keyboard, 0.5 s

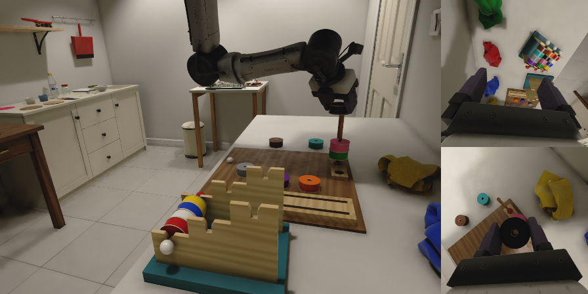R 305 157 701, 48 77 42, 66 0 -75, 51. L 138 -46 4, 0 100 0, -95 0 32, 94. Base. Camera 356, -2 35 94, 100 6 0

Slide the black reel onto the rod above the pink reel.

R> d14 f26 w13 x2
